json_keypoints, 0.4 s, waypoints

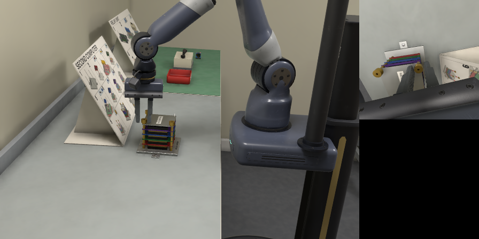R 449 132 109, 0 0 -100, 99 13 0, 23. Base. Camera 263 1322 605, 6 -92 -38, -100 -8 4
{"arm": {"points": [449.5, 132.3, 229.4, 427.6, 129.2, 109.5, 470.7, 134.9, 109.3]}, "base": [0.0, 0.0, 0.000]}

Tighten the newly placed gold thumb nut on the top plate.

{"arm": {"points": [449.3, 132.3, 229.8, 434.0, 116.0, 109.9, 464.2, 147.3, 109.7]}, "base": [0.0, 0.2, 0.000]}
